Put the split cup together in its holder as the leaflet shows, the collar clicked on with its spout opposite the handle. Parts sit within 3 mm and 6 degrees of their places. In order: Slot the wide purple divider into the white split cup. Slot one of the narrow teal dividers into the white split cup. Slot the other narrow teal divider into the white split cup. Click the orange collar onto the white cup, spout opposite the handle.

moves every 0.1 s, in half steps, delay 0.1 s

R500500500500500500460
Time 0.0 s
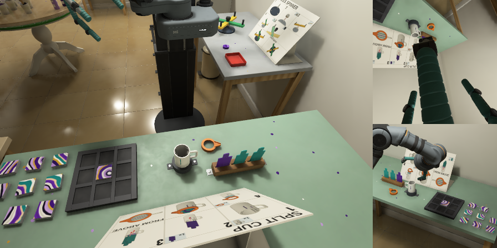C550 R441553389570561463510543590128e429489455

R514502491495494507460
R533504477485486516460
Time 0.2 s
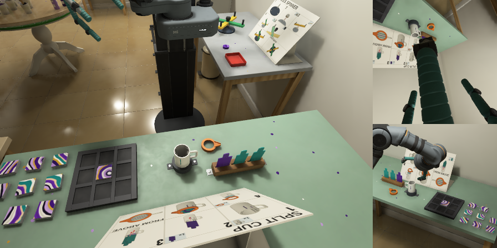C550 R441554389570561463509544590125e429489455

R557506462477476526460
R574508451469470537460
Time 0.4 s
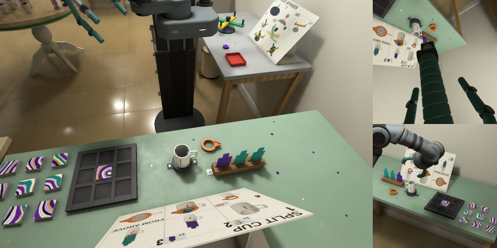C550 R448554385567565464495553585105e435487454

R581510448466466541460
R583514447467462542460
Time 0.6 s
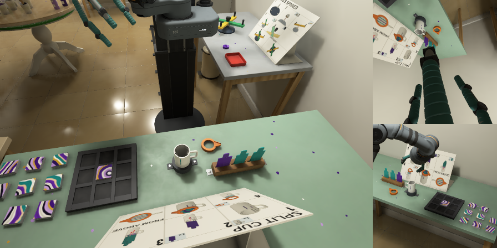C550 R455555380563568463481559578091e439486453

R582520445467460542460
R582524445469460541460
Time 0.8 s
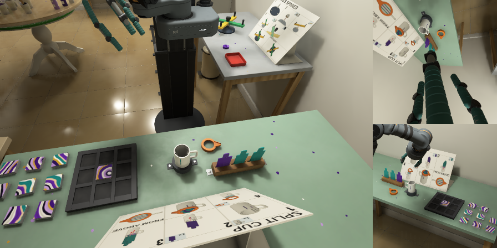C550 R464557375557573463460564566073e445485452

R582526445472460542468
R582528445472458542500
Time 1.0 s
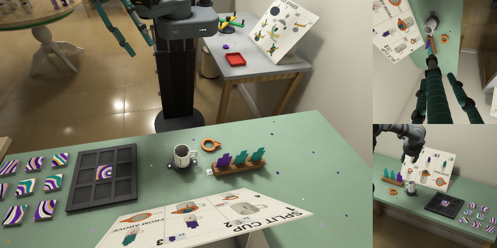C550 R475561367550579463437562546051e454484448

R582534445473456542500
R582540445478456542500
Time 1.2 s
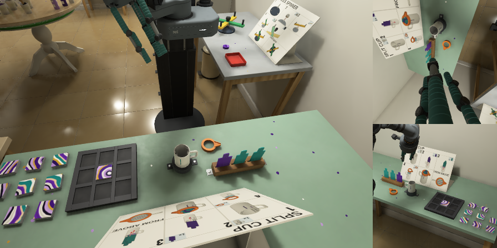C550 R485564361544582463421555528037e459484444

R582542445478456542500
R582544445480454541500
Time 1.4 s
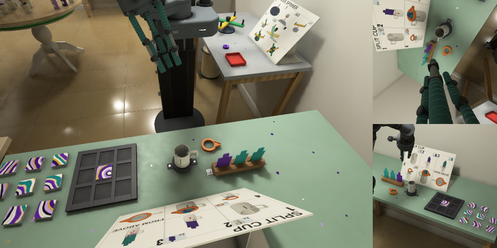C550 R491568357539585464413546514037e462484441

R581548448482454542500
R577552448486454540500
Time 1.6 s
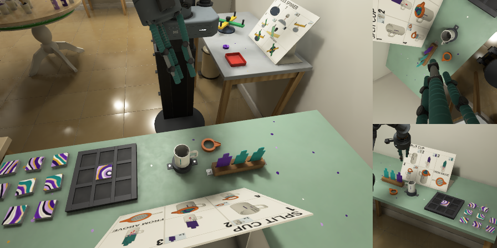C550 R500573351532587464406533495037e469486435

R577556448487454537500
R575558449487456537500
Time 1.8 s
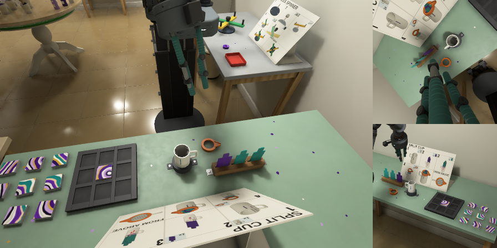C550 R509578346526590464405518477037e476488427

R575558449488460535500
R573560449491466528500
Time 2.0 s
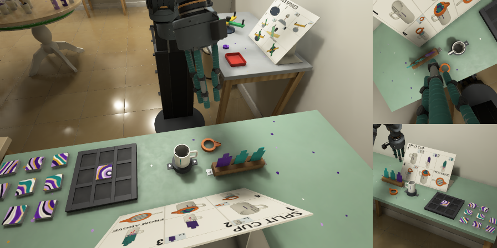C550 R518585341520591464408504460037e484491420

R571564453494472525500
R566564453496474524500
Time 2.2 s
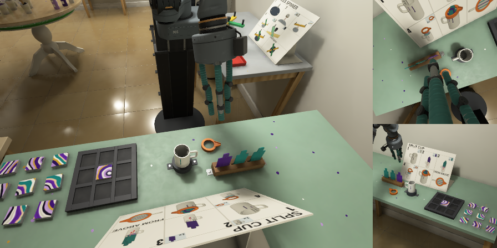C550 R528593334514592464416492447037e497498409

R558554459496478520500
R543542470496482515500
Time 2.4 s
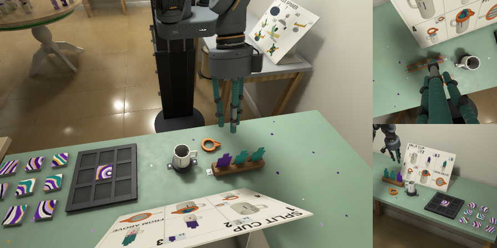C550 R533598331511593465421487441037e502501406

R524526482495490509500
R506512490
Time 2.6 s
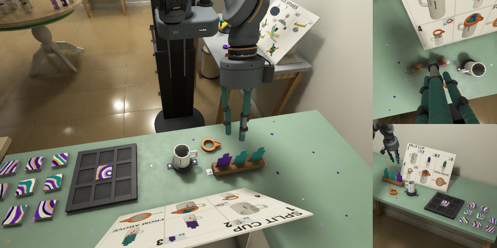C550 R538602328509593464425482436037e507506402

R496502497498500501500
hold
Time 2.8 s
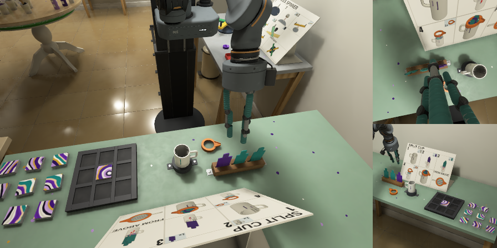C550 R538603327508593463425481436037e509507402

R500500500500500500500
R500502500
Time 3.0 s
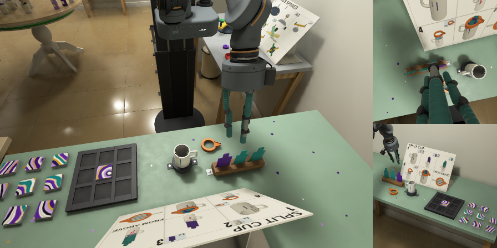C550 R538603327508593463426481436037e509507402

hold
R498512501e496516500
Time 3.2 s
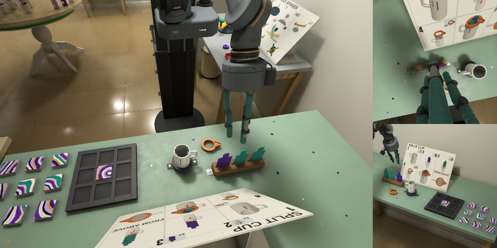C550 R538603327508593463426481436037e509507402

R500528500e496532500
R499542498e497542499
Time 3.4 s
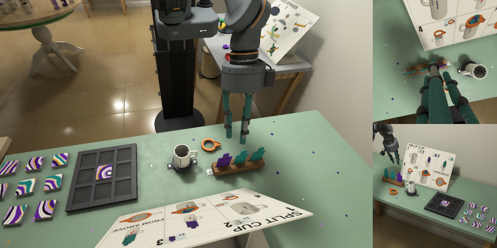C550 R538605328508593464426481436037e509508402

R501544497e499542498
R500538500e500538500
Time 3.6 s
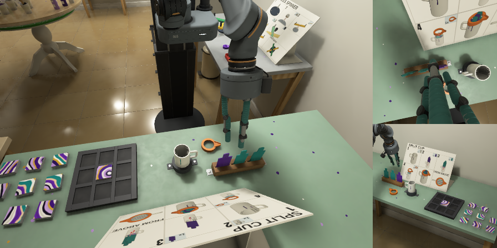C550 R538610327508593464426481436037e508513401

R500524500e499528503
hold
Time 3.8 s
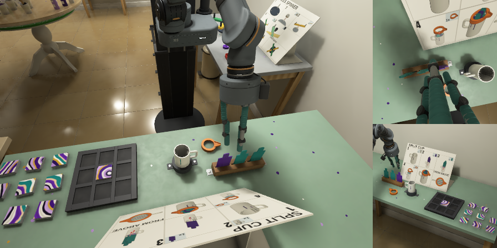C550 R538614327508593463426481436037e508517401

R500500500
hold
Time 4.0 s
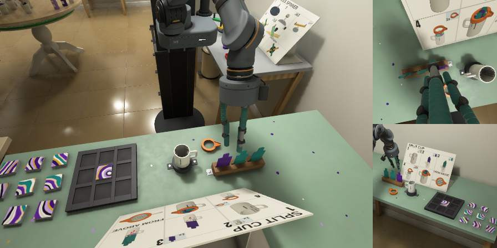C550 R538614327508593463426481436037e508519402

hold
hold
R487516491500502500500
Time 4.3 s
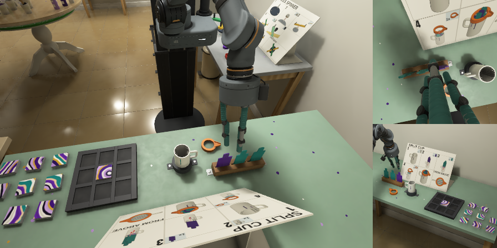C550 R538614327508593463426481436037e508519402

R475534481
R478544482502502499500
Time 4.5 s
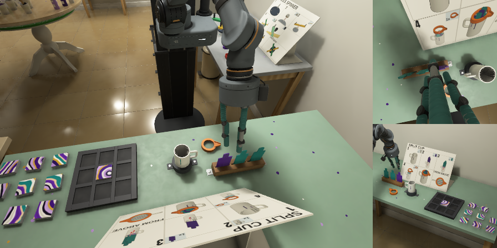C550 R537616326508593463425481437037e508521399

R486544489
R496540495
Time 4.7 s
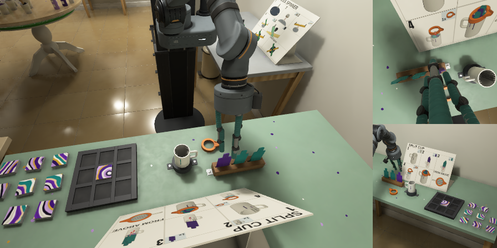C550 R534621324508593464425482437037e507524397

R500536500
R501522502
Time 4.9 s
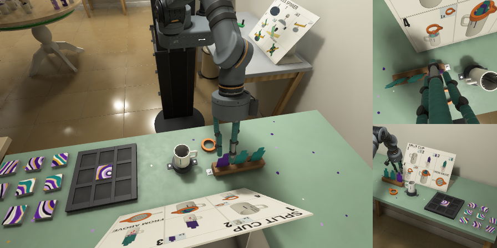C550 R534626324508593464425482437037e508526396

hold
hold
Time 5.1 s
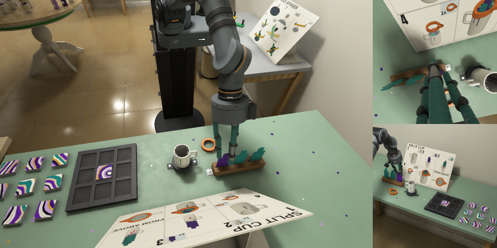C550 R534628324508593464425482437037e508527396

hold
R500500500501500502482
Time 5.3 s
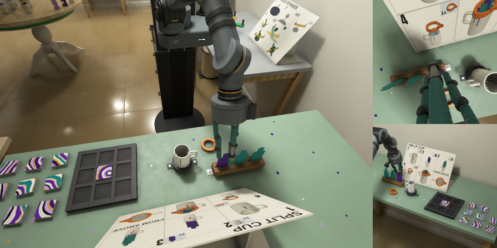C550 R534627324508593464425482437037e508526396

hold
hold
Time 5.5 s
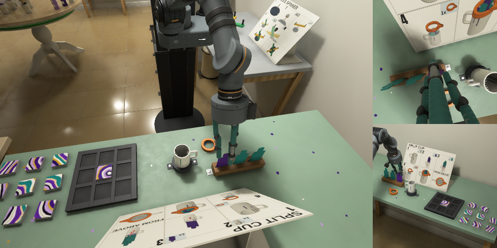C550 R534627324507593464425482437037e508526396

hold
hold
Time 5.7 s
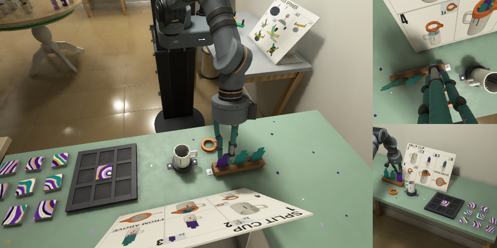C550 R534628324507593464425481437025e508527396

hold
R502496499500500500494
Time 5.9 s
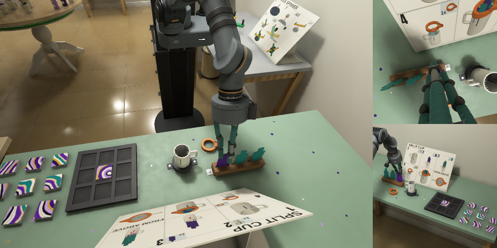C550 R534627324507593464425481437024e508527396

R500474500
R498450501
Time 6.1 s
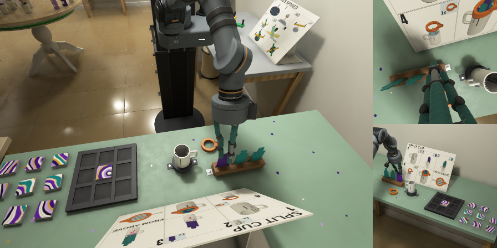C550 R534627324507593464425482437024e508525396

R490434503
R478426504
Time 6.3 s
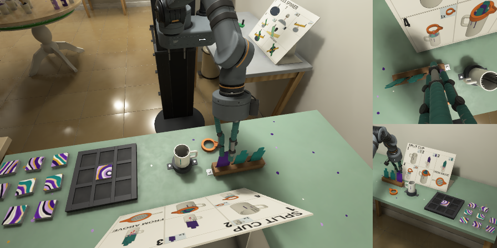C550 R534620324507593464425481437024e506522398

R451428508500500500500
R426436511
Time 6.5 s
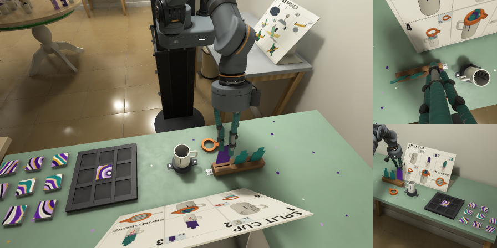C550 R531612324507593464425481437024e502517402

R411446514
R408456515
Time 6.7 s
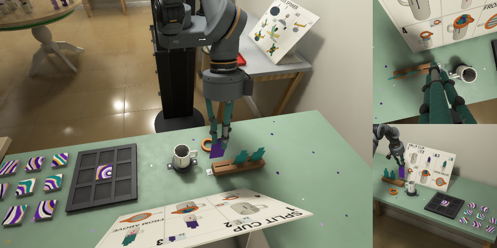C550 R524607325507593463425481437024e499515403

R403472515
R408490515502500499500
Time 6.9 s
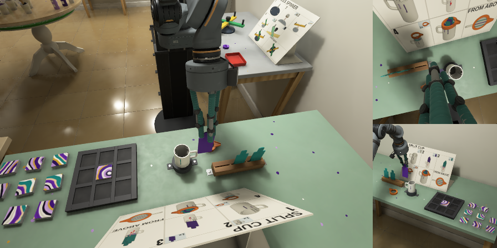C550 R511601327508593464425481437024e489510408

R428510512
R454522506
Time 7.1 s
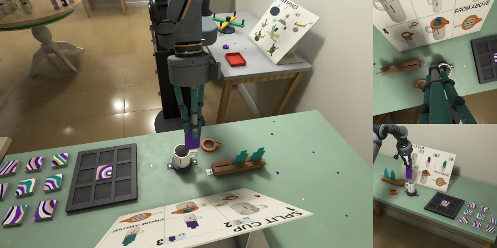C550 R504600328508593464425482437024e485509409

R483518501
R498508501
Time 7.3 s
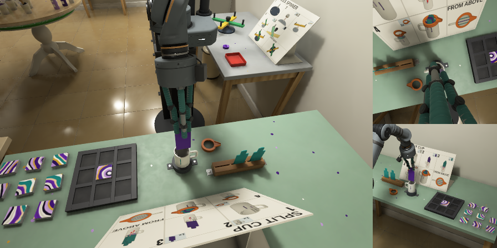C550 R498603329508593464425482437024e482510409

hold
hold
